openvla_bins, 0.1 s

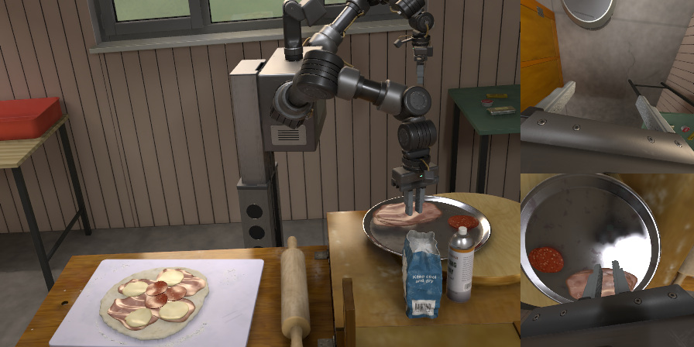R 400 93 1518, 7 90 43, -94 21 -28, 19. L 607 -372 2219, 9 90 43, 20 -44 88, 110. Base. Camera 978, -9 -90 -43

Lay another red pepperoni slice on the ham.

147 126 133 128 127 128 43 128 128 128 128 128 128 255 128 128 128
